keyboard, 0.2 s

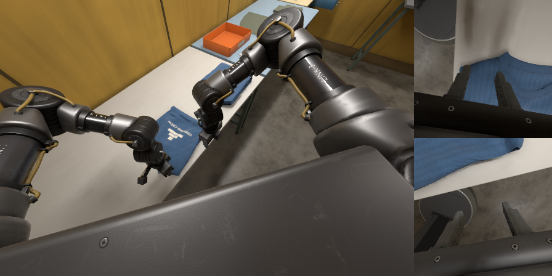R 20 589 325, 4 100 6, 59 -7 81, 64. L -190 625 189, 0 100 1, -78 0 63, 42. Base. Head -15 60. Camera 1491, 0 87 50, 100 0 0

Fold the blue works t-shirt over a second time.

L> d2 f7 s5 q6
